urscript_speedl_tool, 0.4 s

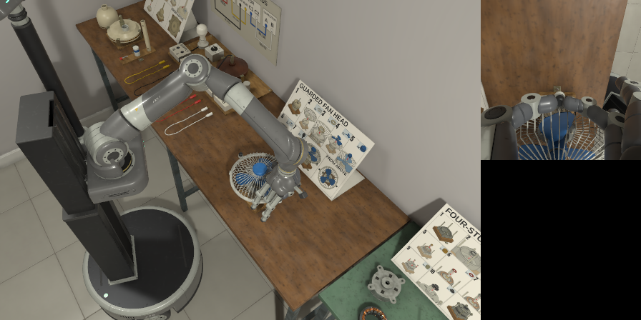R 143 1235 739, -4 100 -3, -82 -5 -57, 7, tips 0 -17 158, 30 94 176, 0 13 161, -30 94 176. Base. Camera 1388, 0 80 60, 100 0 0

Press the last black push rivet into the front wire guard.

speedl(in_tool([0.000, 0.001, -0.011, 0.00, 0.00, 0.00]), a=5)
rq_move(229)
set_thumb([0.000, -0.034, 0.012])
set_index([0.000, 0.000, 0.000])
set_middle([0.000, 0.048, 0.021])
set_ring([0.000, 0.000, 0.000])
set_base([0.000, 0.000, 0.000])
